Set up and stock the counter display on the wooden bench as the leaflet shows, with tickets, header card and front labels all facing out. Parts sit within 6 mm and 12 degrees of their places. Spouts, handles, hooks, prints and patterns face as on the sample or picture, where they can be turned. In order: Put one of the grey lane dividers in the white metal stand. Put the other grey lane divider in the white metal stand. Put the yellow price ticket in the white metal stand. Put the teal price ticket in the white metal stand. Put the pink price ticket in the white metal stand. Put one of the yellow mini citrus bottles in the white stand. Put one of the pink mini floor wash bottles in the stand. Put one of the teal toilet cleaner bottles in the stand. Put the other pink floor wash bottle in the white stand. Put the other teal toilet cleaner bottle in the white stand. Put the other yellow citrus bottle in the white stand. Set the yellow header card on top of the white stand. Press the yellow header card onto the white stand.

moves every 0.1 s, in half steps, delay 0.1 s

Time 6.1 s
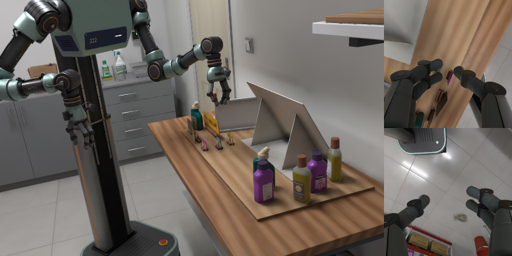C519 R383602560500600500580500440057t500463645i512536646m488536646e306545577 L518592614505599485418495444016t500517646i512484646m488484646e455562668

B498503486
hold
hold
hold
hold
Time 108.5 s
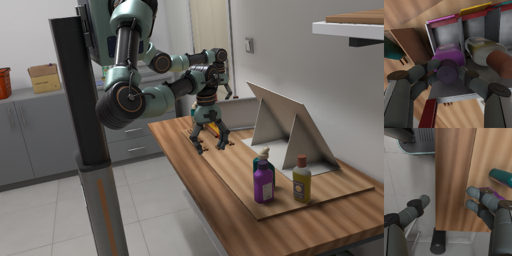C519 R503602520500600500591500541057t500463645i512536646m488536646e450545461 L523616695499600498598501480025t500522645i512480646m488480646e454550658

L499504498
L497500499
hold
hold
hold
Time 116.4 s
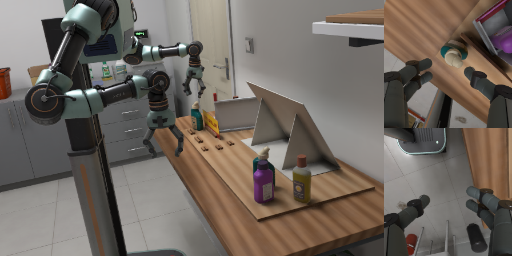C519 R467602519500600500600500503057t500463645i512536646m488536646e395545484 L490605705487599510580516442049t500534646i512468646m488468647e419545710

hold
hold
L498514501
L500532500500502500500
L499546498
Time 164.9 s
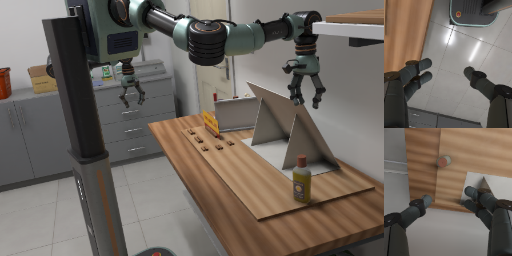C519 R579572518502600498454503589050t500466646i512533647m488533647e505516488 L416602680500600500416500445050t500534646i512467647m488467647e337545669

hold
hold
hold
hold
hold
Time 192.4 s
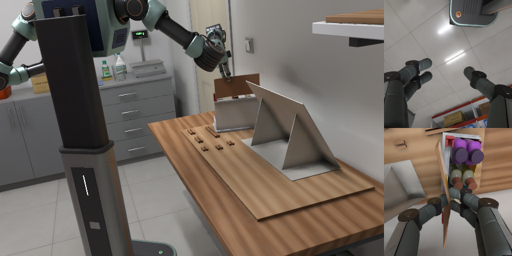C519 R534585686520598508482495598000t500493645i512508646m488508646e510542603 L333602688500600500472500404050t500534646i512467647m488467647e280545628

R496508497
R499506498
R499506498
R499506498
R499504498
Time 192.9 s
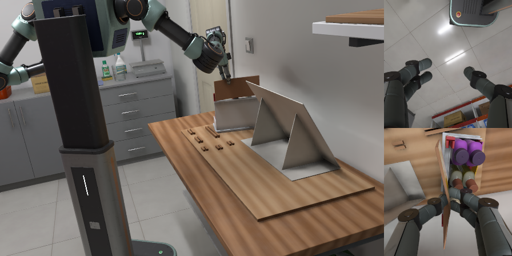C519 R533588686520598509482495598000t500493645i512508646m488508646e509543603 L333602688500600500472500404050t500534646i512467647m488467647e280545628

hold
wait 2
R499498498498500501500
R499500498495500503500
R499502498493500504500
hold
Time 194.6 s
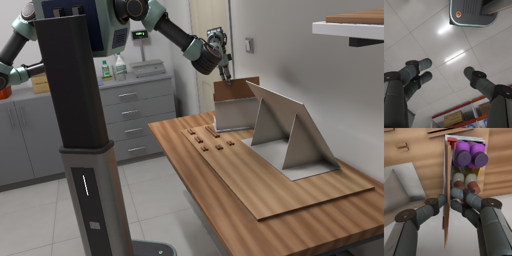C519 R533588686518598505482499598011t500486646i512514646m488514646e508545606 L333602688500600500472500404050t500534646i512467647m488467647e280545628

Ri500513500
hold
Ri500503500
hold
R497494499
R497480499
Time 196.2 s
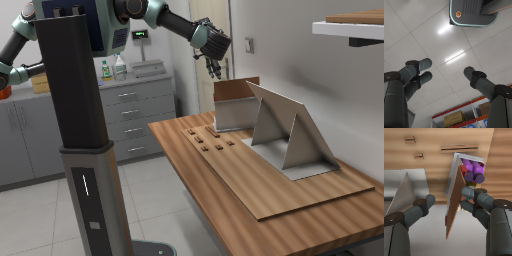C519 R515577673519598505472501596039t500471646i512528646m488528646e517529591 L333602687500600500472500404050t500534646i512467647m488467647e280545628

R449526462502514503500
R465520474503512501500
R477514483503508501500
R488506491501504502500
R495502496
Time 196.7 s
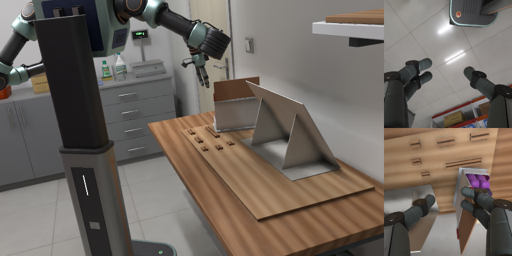C519 R505583665518598505481498598039t500471646i512528646m488528646e516528586 L333602688500600500472500404050t500534646i512467647m488467647e280545628

hold
hold
hold
hold
R517486506500504500500t500505500i500495500m500496500
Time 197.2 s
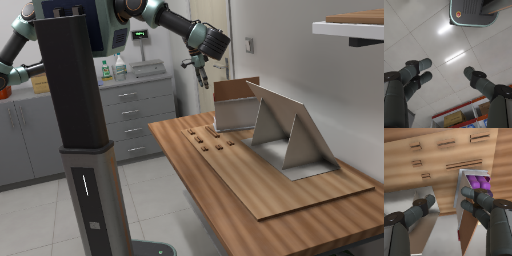C519 R505583665518598505481498598039t500471646i512528646m488528646e515529586 L333602688500600500472500404050t500534646i512467647m488467647e280545628

R538476518500508500500
R562468532499512498500t500505500m500496500
R581466542499512498500t500504500i500495500m500496500
R596468549499512498500t500501500i500499500m500499500
R599476550496510497500t500504499i500498500m500498500
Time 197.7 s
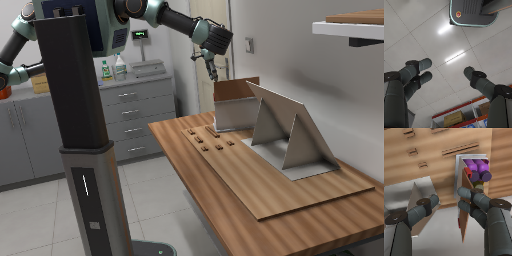C519 R522576674519598503491499600027t500478645i512522646m488522646e519527594 L333602688500600500472500404050t500534646i512467647m488467647e280545628

R591486548t500501500m500498500
R577494544500500496500t500503500i500498500m500499500
R563500534t500505498i500496499m500496499
R548504524t500501500i500499500m500499500
R527512512t500498501
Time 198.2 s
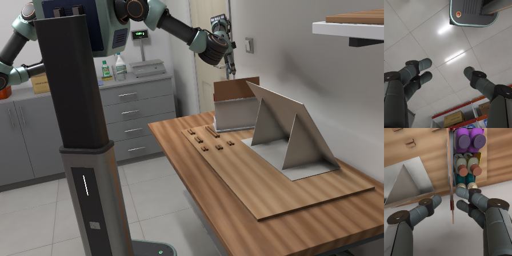C519 R542575685520598501493500600020t500482644i512519646m488520646e515537609 L333602688500600500472500404050t500534646i512467647m488467647e280545628

R511518503
R499514498
Rt500499500
hold
R499498498
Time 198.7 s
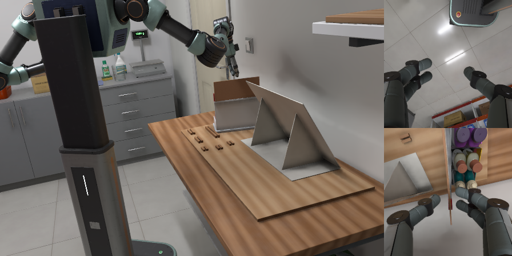C519 R543578685521598501493500600023t500479646i512519646m488520646e513539609 L333602688500600500472500404050t500534646i512467647m488467647e280545628

R499502498
R499516498
R499534498500498500500
R499540498
R496534497502498499500
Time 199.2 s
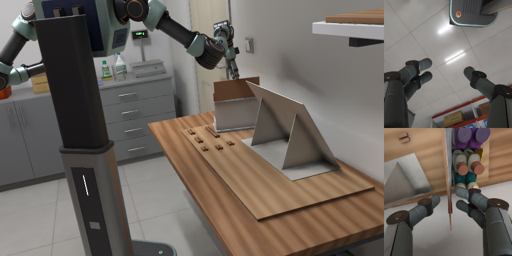C519 R543584686520598501492500600024t500479646i512519646m488520646e511542609 L333602688500600500472500404050t500534646i512467647m488467647e280545628

R498528497
R498520497500498500500
R497510499
hold
hold
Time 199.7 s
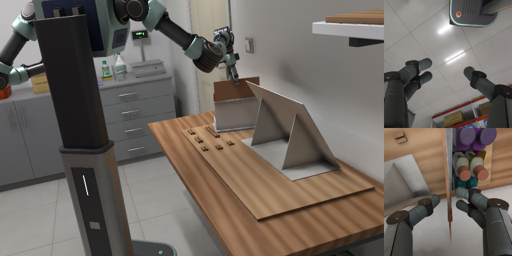C519 R543589686521598502491500600024t500479646i512519646m488520646e509544609 L333602688500600500472500404050t500534646i512467647m488467647e280545628

hold
Rt500505500i500496500m500496500
hold
Rt500505500i500496500
Rt500505500i500496500m500496500
R499498498t500505500i500496500
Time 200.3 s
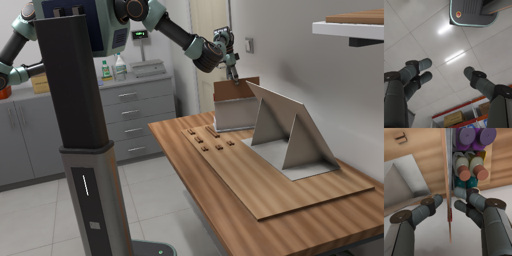C519 R543589686521598502491500600015t500484646i512515646m488516646e509544609 L333602688500600500472500404050t500534646i512467647m488467647e280545628

Rt500505500i500496500m500496500
Rt500505500i500496500m500496500
Rt500505500i500496500m500496500
Rt500505500i500496500m500496500
Ri500495500m500496500
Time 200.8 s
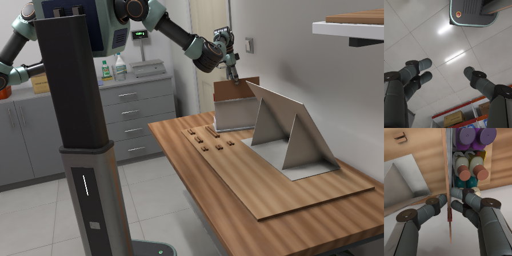C519 R543589686521598502491500600002t500492646i512510647m488511646e509544609 L333602688500600500472500404050t500534646i512467647m488467647e280545628

Rt500500499i500501500m500499501
Rt500504498i500498499m500499499
Rt500507497i500496498m500497498
hold
R499490498i500495498
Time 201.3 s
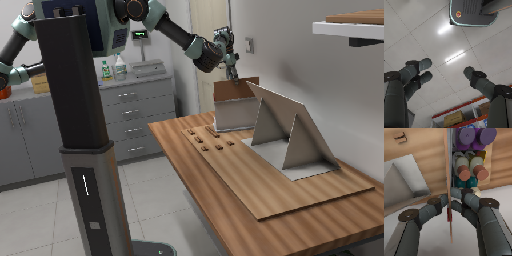C519 R543589686521598502491500600000t500493645i512510647m488510646e509544609 L333602688500600500472500404050t500534646i512467647m488467647e280545628

R499478498t500505498m500496499
R497472495
R496472489500504500500
R494474485502504499500
R495470487
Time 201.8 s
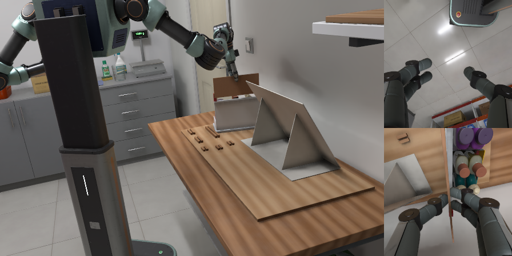C519 R543583684521598502493500600000t500493645i512509647m488510647e512540607 L333602688500600500472500404050t500534646i512467647m488467647e280545628

R497464495503500498500
R501452506505498497500
R503454514507498496500
R503468514508502498500
R500490509
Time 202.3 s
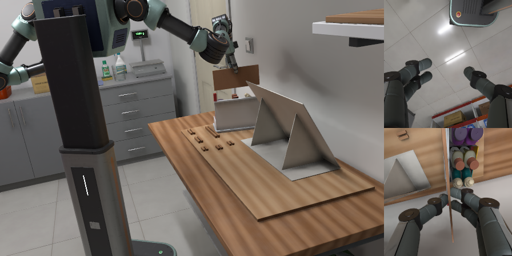C519 R543573686523597507492495600000t500493645i512509647m488510647e516535606 L333602688500600500472500404050t500534646i512467647m488467647e280545628

R499508503502502499500
R499514498
hold
R498500497
hold
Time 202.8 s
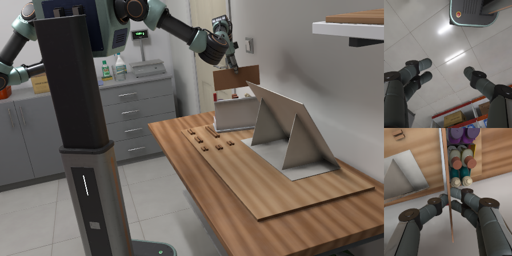C519 R544575687524597507493494600000t500493645i512509647m488510647e515536606 L333602688500600500472500404050t500534646i512467647m488467647e280545628

hold
R498498497502502499500
R495502496501506497500
R495504496500506496500
R498506497501504497500m500495498
R498508497
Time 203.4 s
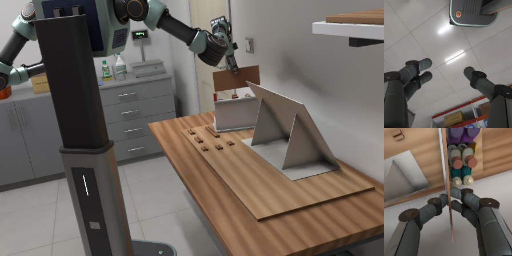C519 R543576686526596507496494600000t500493645i512509647m488510647e514537606 L333602688500600500472500404050t500534646i512467647m488467647e280545628

R498510497
R496508497
R495506498
R495506498
R495508498
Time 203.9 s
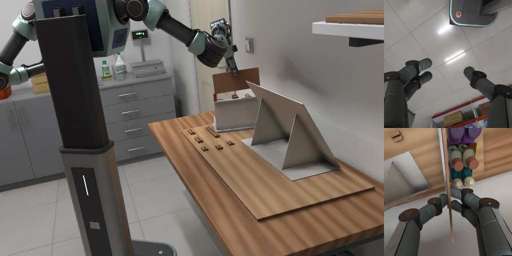C519 R543579686526596507497494600000t500493645i512509647m488510647e513539606 L333602688500600500472500404050t500534646i512467647m488467647e280545628

R499508498499500503500
R501508497
R503508498500500504500
R503510496
R502508499501500502500
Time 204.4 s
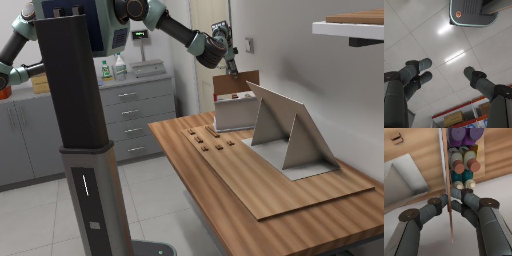C519 R543582686523597506497494600000t500493645i512509647m488510647e513539606 L333602688500600500472500404050t500534646i512467647m488467647e280545628

R499508498
R499506498
R498506497
R499508498
R499508498
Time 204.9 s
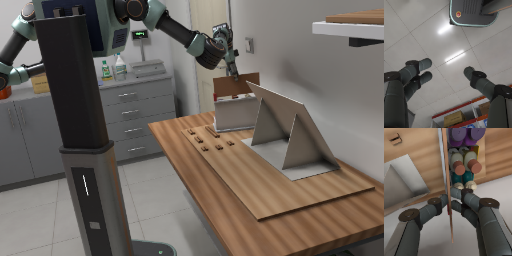C519 R543585686523597507497494600000t500493645i512509647m488510647e512540606 L333602688500600500472500404050t500534646i512467647m488467647e280545628

R499508498
R498506497
R496508497
R497508499
R499508498
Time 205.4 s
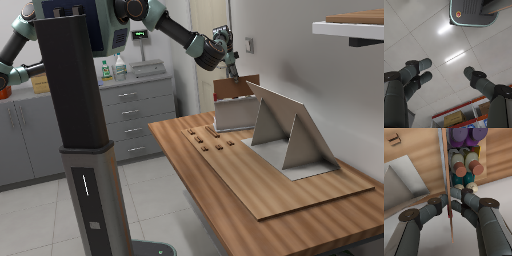C519 R543587686523597507497494600000t500493645i512509647m488510647e511542606 L333602688500600500472500404050t500534646i512467647m488467647e280545628

R499506498
R498504497
R498502497
hold
hold
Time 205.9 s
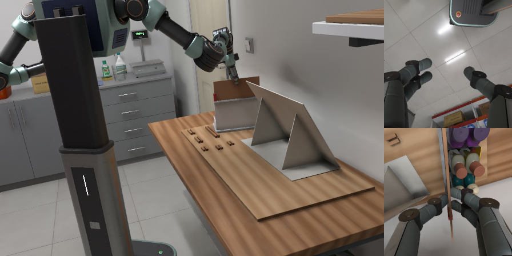C519 R543589686523597507497494600000t500493646i512509647m488510646e510542606 L333602688500600500472500404050t500534646i512467647m488467647e280545628

hold
Rt500502499i500498499m500497498
Rt500501500i500499500m500499500
Rt500499500i500501500m500501500
Rt500497500i500503500m500503500
Rt500496500i500504500m500504500
Rt500491500i500507500m500507500
Rt500484500i500514500m500514500
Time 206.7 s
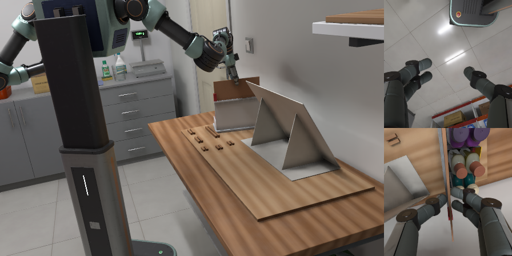C519 R543589686523597507497494600009t500488646i512514647m488515647e510542606 L333602688500600500472500404050t500534646i512467647m488467647e280545628

Rt500483500i500514500m500514500
Rm500510500
hold
hold
hold
R499490498
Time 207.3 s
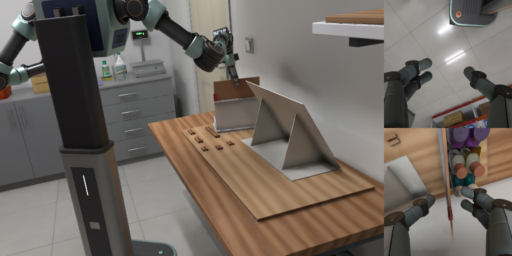C519 R543589686523597507497494600040t500471646i512528647m488528647e510542606 L333602688500600500472500404050t500534646i512467647m488467647e280545628

R499472498
R499458498
R496456497
R485458490
R467460477
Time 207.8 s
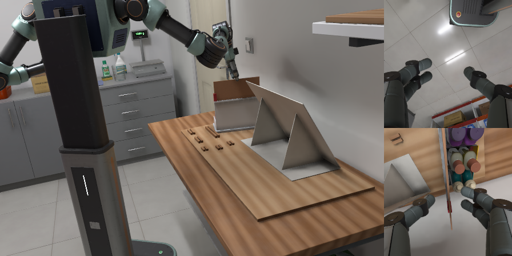C519 R542580686523597507497494600040t500471646i512528647m488528647e514538605 L333602688500600500472500404050t500534646i512467647m488467647e280545628

R446468461
R428484449
R412502442
R406522438
R411540444
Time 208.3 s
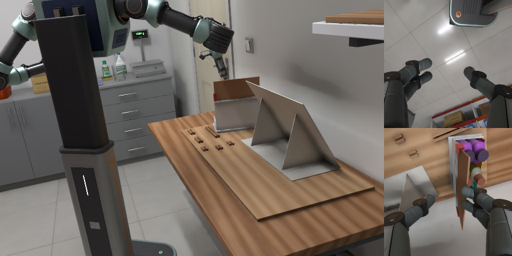C519 R524578673524597507497494600040t500471646i512528647m488528647e521522591 L333602687500600500472500404050t500534646i512467647m488467647e280545628

R420552451
R433554462
R447550470
R459540477
R472526483
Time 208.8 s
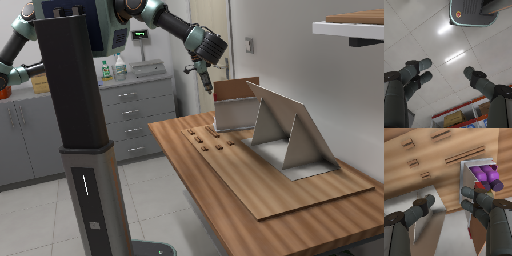C519 R507591664523597507497494600040t500471646i512528647m488528647e509535582 L333602688500600500472500404050t500534646i512467647m488467647e280545628

R482516489
hold
R499502498
hold
hold
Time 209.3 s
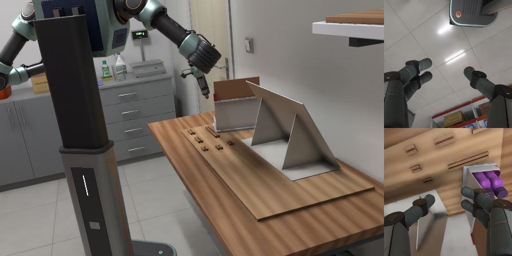C519 R505594662523597507497494600040t500471646i512528647m488528647e506539580 L333602688500600500472500404050t500534646i512467647m488467647e280545628

hold
hold
hold
hold
hold
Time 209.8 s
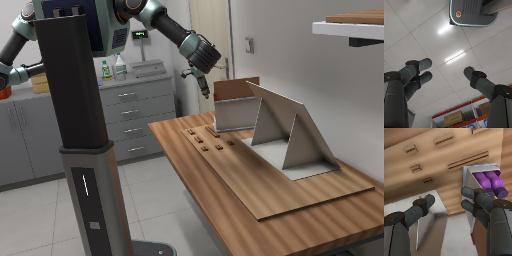C519 R505594662523597507497494600040t500471646i512528647m488528647e506539580 L333602687500600500472500404050t500534646i512467647m488467647e280545628

hold
hold
hold
hold
hold
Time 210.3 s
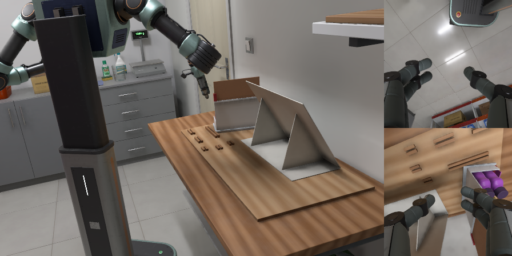C519 R505594662523597507497494600040t500471646i512528647m488528647e506539580 L333602688500600500472500404050t500534646i512467647m488467647e280545628

done
